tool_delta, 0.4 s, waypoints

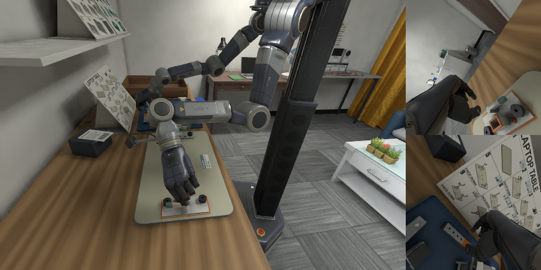R -310 429 987, -7 93 35, -97 1 -22, 18, tips 15 24 124, 15 70 125, 6 43 74, -10 40 66, -21 39 59. L -27 402 346, 37 93 0, -13 5 99, 7, tips 15 -31 124, 15 -63 126, 7 -44 74, -10 -40 66, -21 -39 60. Base. Camera 1298, 3 51 86, 100 -5 0

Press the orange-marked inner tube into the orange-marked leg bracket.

R504500514499498499501t500499501i500499500m500500500r500500499l499501500 L499500500t501500500i500500500m500501499r500500499l500500500 B500500500
